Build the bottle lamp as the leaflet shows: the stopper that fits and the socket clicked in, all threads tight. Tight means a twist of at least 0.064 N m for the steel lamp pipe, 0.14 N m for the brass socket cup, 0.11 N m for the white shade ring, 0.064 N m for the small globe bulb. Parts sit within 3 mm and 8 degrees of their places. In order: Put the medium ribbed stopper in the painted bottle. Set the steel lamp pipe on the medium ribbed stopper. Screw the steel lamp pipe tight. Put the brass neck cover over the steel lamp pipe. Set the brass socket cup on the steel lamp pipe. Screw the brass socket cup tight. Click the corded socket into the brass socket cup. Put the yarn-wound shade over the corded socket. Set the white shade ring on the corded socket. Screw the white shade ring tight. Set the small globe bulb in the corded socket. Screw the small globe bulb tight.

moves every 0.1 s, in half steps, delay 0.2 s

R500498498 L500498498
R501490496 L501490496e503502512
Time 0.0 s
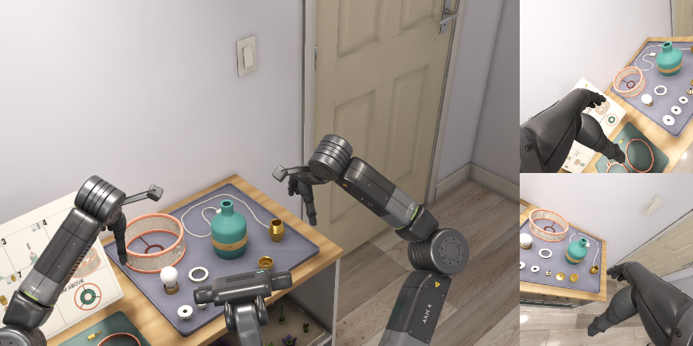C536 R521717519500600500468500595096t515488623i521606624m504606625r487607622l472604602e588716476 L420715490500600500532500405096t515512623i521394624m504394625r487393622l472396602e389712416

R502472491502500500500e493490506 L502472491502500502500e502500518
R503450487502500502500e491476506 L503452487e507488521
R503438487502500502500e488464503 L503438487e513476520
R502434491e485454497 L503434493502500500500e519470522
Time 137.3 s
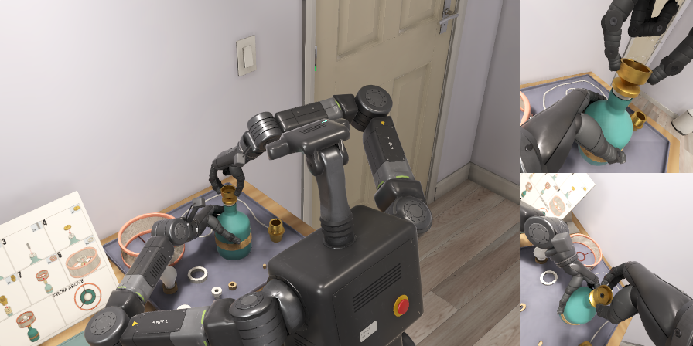C536 R475737562500600500414500550033t514522624i524570625m506569626r490540559l479540553e568694588 L476769563580558515517502401096t516513622i523395624m505404626r488404622l472403606e418752457

R502500498500618498500r500501499l500501499
R502500498500618498500e406470437
R502500500500620498500e416462425
R502500500500618498500r500501499e423456413
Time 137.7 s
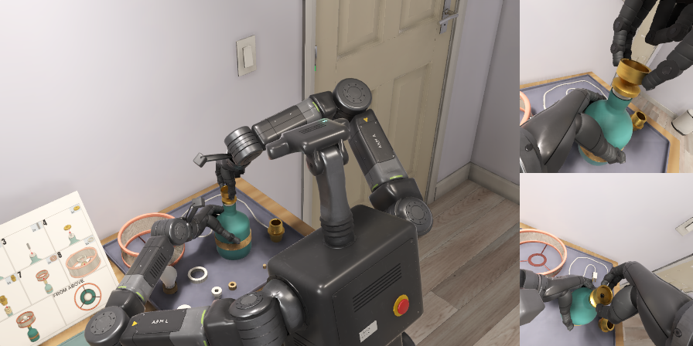C536 R475737563499600499476500597033t514522624i524570625m506569626r490541557l478541551e553684579 L476769563580558515517502401096t516513622i523395624m505404626r488404622l472403606e418752457

R503500497500618498500e430460409
R502500498500610498500t502513497i499494499m500493498
R502500500500572498500t501505500i500498500m500497500
R502500500t500499500i500501500m500501500r500499501 Li497508502m499503500r501502500
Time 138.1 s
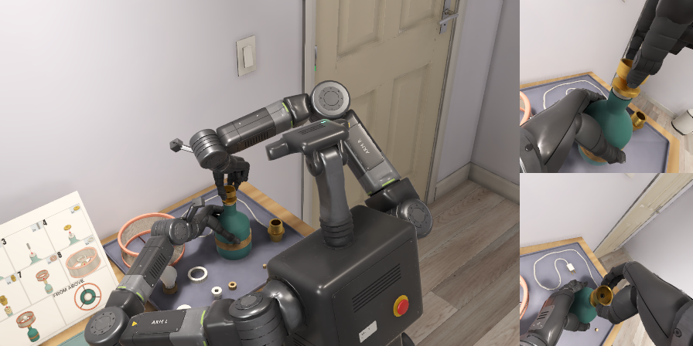C536 R475737562500600500552500585033t514522624i524570625m506569625r490542556l478541551e538676563 L476768563580558515517502401096t516513622i523395624m505404626r488404622l472403606e418752457

R504500499498502500500t500499500i500501500m500501500
Rt500499500i500502500m500502500
Rt500498500i500502500m500502500
Rt500495500i500505500m500507500r500500501l500499501
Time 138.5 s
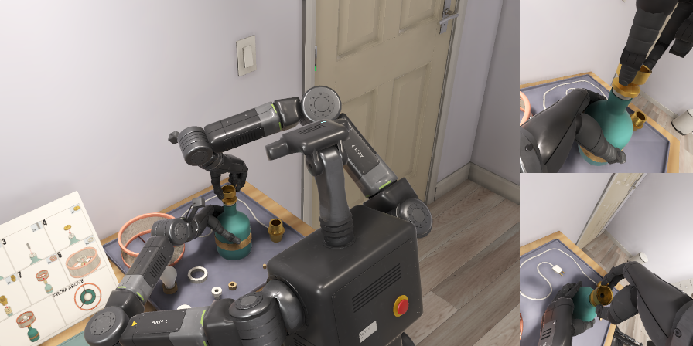C536 R475737562500600500569500572036t514520624i524572625m506571626r490541557l478541551e533677559 L476768563580558515517502401096t516513622i523395624m504404626r488405622l472403606e418752457

Rt501496500r500499504
R502498502t501498500l500498505
Rr500500506l501499504
R502498502500472502500m501500500r500500505e515480495
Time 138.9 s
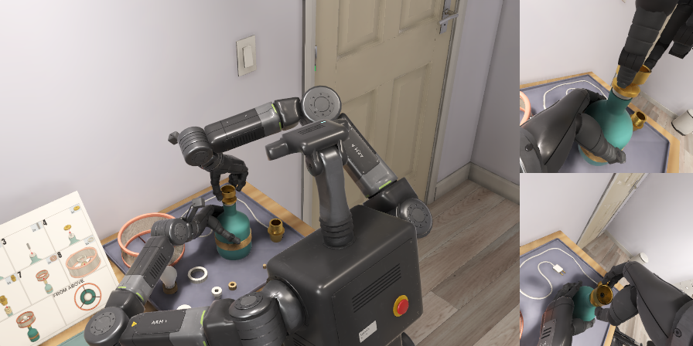C536 R475737562500600500569500573046t514516624i524576625m506577626r490540559l478540552e533677559 L476768563580558515517502401096t516513622i523395624m504404626r488405622l472403606e418752457

R502498502500428502500l500500502e542466503
R504496501500396502500r500500502l500500502
R504498499500382500500
R502498502500382500500l500500502
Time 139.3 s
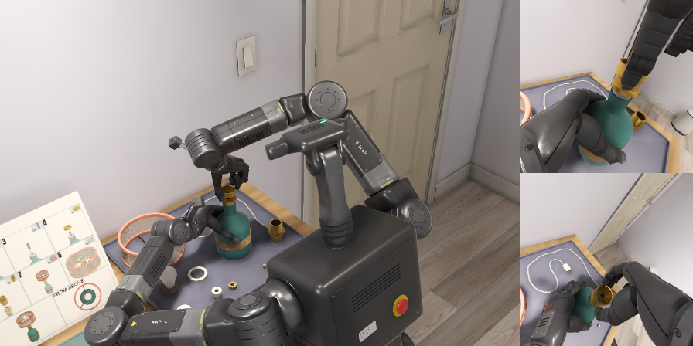C536 R475737562500600500545500590047t515516624i524577625m507578626r490540565l478539556e537674559 L476768563580558515517502401096t517513622i522395624m504404626r488405622l472403606e418752457

R500498500502380500500
R500498500500382502500
R502498500500382502500l501500501e589546570
R502498502500384502500
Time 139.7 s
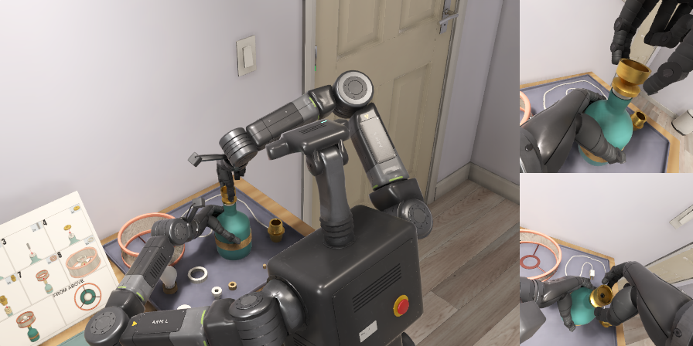C536 R475737562500600500466500594047t515516624i524577625m507578626r490540566l478539559e552674570 L476768563580558515517502402096t517513622i522395624m504404626r488405622l472403606e418752457

R502498502500386500500
R502498502500390500500e559572552
R500498502500394500500
R498498500500396502500e506600546
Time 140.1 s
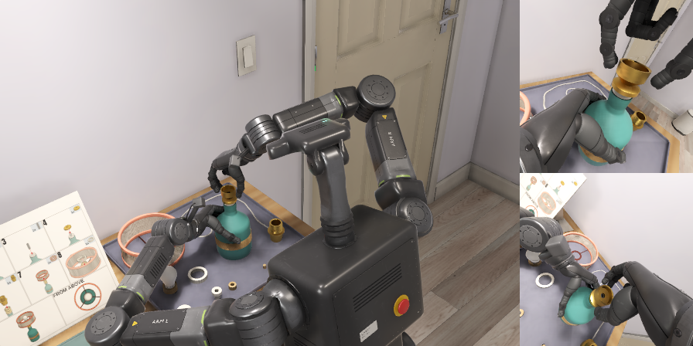C536 R475737562500600500409500542047t515516624i524577625m507578626r490540566l479539559e568685583 L476768563580558515517502402096t517513622i522395624m504404626r488405622l472403606e418752457

R498498500500394500500e475630545
R500500502500388500500e452628531
R502500502500384500500
R502500500500382500500t500504500i500497500m500496500
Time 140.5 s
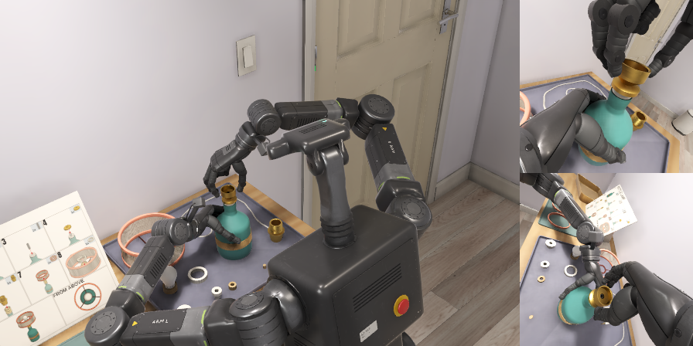C536 R475737562500600500404500472047t515516624i524577625m507578626r490540566l479539559e571703592 L476768563580558515517502402096t517513622i522395624m504404626r488405622l472403606e418752457

R502498498500380500500t500505500i500495500m500494500
R499498496500392502500t500505500m500494500
R499498496500434502500t500505500i500496500m500494500
R502498498500478500500t500504500i500501500m500494500
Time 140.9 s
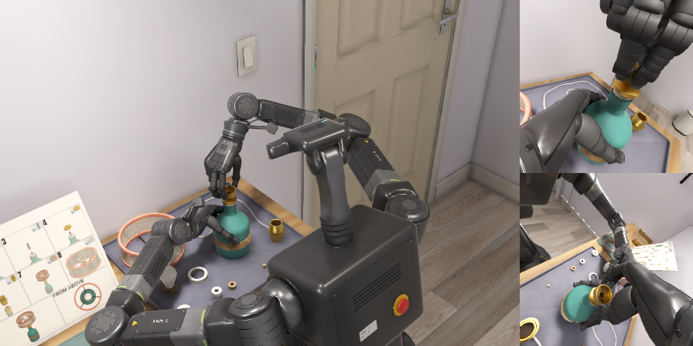C536 R475737563500600499453500412039t515519624i524573625m507573626r490540566l479539559e557717592 L476769563580558515517502402096t514512622i523395624m504404626r488404622l472403606e418752457

R504498501502504500500t500501500i499500500m500499499e504492501
R504498501502520500500t500508498i499496499m500496498r500500499l500500499e518492506
R502500502502556500500t501514497i499493499m500493497r500500497l500500497
R502500502500592500500t501516496i500492499m499491497e577488522 Lt501495501m501504500r499503501
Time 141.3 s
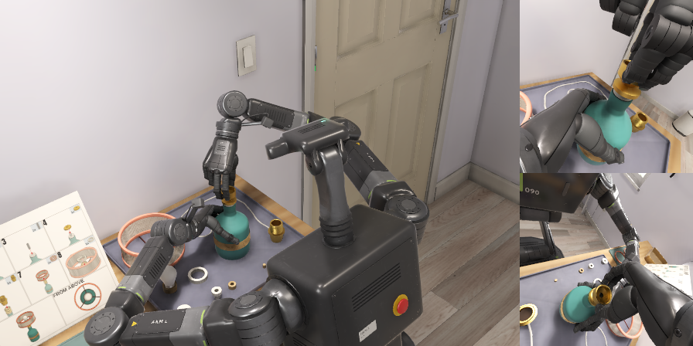C536 R475737562500600500468500405036t515521625i523573625m507571626r490540566l479539559e550717590 L476769563580558516517503402096t514512622i523395624m504403626r488404622l472403606e418752457

R504498501498612500500m499491497r500500497l501500497
R504498501498616500500r500500497
R502498500500616500500t502515497m500491497l500500498e560450501 Lt501495501i496508502r500502500
R500498500500614502500r499500497l500500498
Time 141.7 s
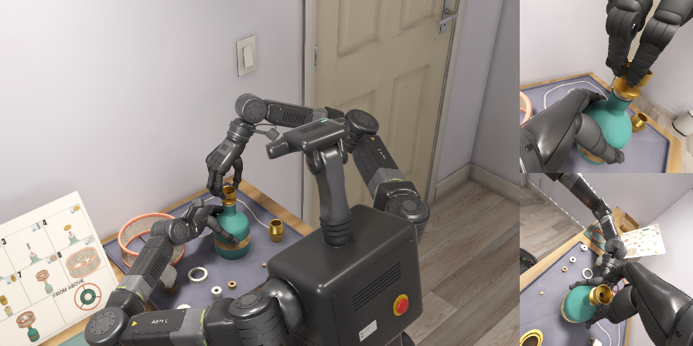C536 R475737562500600500420500440033t514523624i524572625m506571625r491540562l479539556e562715593 L476769563580558516517503402096t514512622i523395624m505404626r488404622l472403606e418752457

R500498498500614502500
R500498500498614500500i498493498r500501497l500501498
R500500498498614500500e465432471
R500500500500616500500
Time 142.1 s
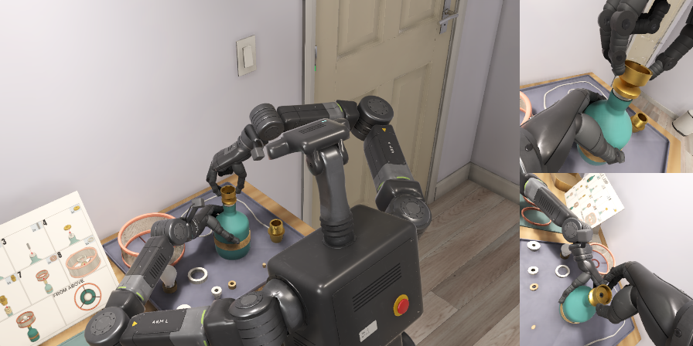C536 R475737563500600500401500513033t514523624i524571625m506570625r490540559l479540554e570704592 L476769563580558516517503402096t515512622i522395624m505404626r488404622l472403606e418752457

R500498500500618500500t503514497i499494499m500493498r499501499l500501499
R500498500500618500500t503516496m500492498r499501499e415448449
R502500500500618500500l500501499e411450440
R502500498500618498500t502516496i499493499r500501499e414444427
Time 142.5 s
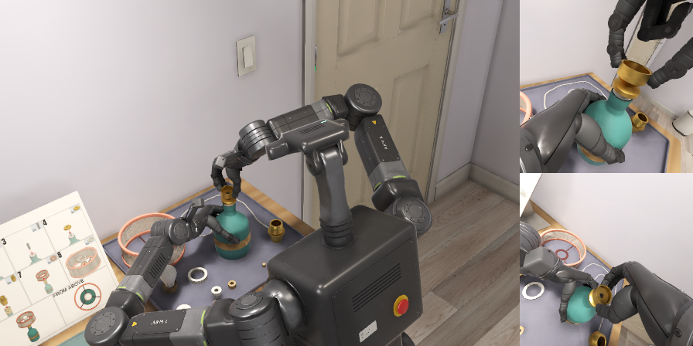C536 R475737563500600500439500579033t515522624i523571625m506570625r490541557l478541552e561692586 L476769563580558516517502402096t515512622i522395624m505404626r488404622l472403606e418752457

R502500498500618498500e422442417
R502502498500618498500e427446410
R502500500498618498500e432456409
R502500500498614500500t502513497i500495499m500494498
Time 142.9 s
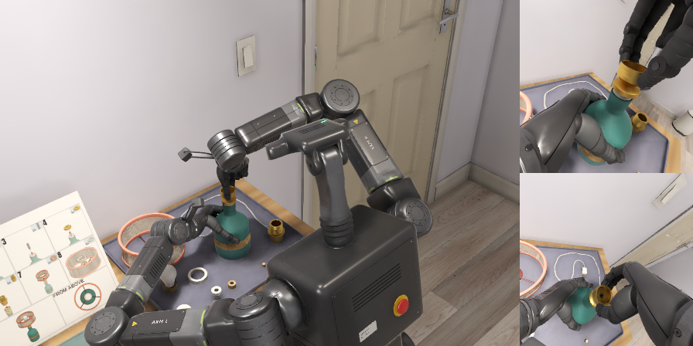C536 R475737562499600500513500599033t515522624i523571625m506569625r490542556l478542551e545681572 L476768563580558515517502402096t515512622i522395624m505404626r487404622l472403606e418752457

R502500500498576500500t501505499i500498499m500498499
R502500500498530498500t501500500i500501500m500501500e480504486
Rt501499500i500502500
R504500499t501499500i500502500m500502500
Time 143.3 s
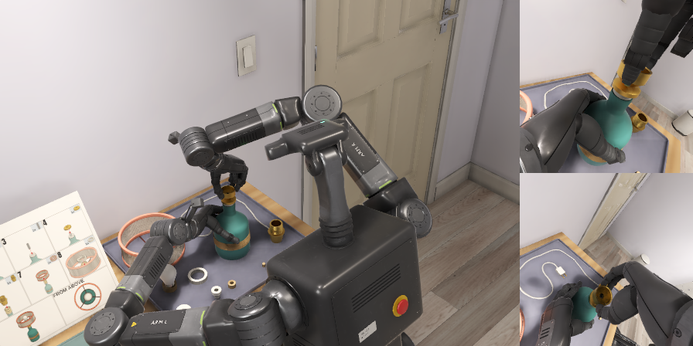C536 R475737562499600501569500573034t514521624i524570625m506570625r490542556l478542551e534677559 L476768563580558515517502402096t516512622i522395624m505404626r487404622l472403606e418752457

Rt501498500i500503500m500503500
Rt500496500i500505500m500506500r500500501l500500501
Rt500496500r500500503l501498503
R502498500500492500500t500498500r500499503l501497504
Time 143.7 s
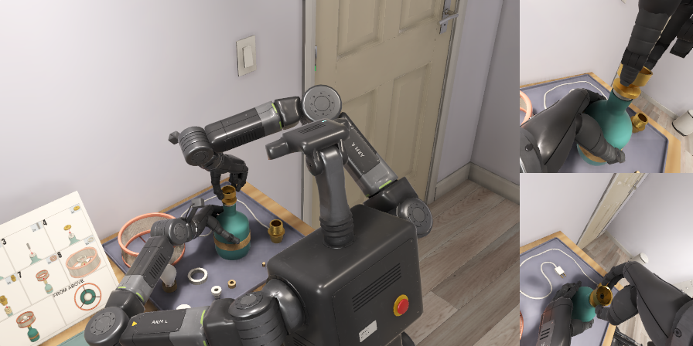C536 R475737562500600500568500573040t515519624i524574625m506573625r490542556l478542551e533676559 L476769563580558516517502402096t515512622i522395624m505404626r487404622l472403606e418752457

R502498500500456502500r500498507l501497504
R502498500500414502500r500499505l500499505e551482526
R504496501500388502500r500500504l500501503
R504498501500382500500r500500502l500501503e581492550 Li498508502m499503500
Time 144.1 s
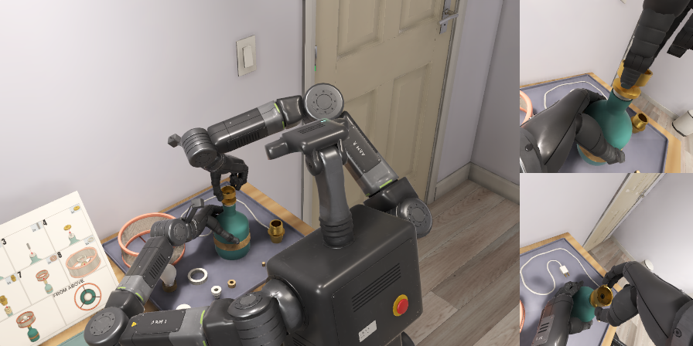C536 R475737562500600500554500584046t514516624i524577625m506577625r490540562l479538556e535676559 L476769563580558516517503402096t515512622i522395624m505404626r487404622l472403606e418752457

R502498500500382500500r500500502
R502498500500382500500
R502498500500380502500r500500501e591536570
R502498502500382502500
